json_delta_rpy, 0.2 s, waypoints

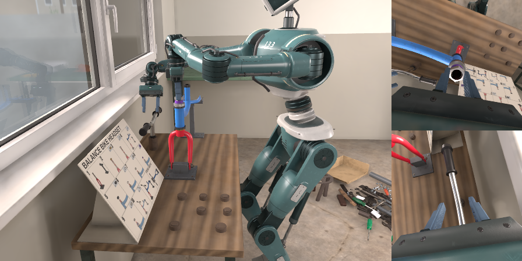R 578 -314 209, 10 45 -89, 97 -23 -1, 56. L 458 -33 341, -2 0 -100, 16 99 0, 31. Base. Camera 562 1264 662, -12 -93 -34, -99 14 -2

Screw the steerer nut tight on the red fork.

{"right": {"position": {"x": -0.3, "y": 0.3, "z": 0.6}}, "left": {"position": {"x": -0.9, "y": 0.7, "z": 1.0}, "rotation": {"roll": -1.2, "pitch": -0.7, "yaw": -29.5}, "grip": 0.00}}
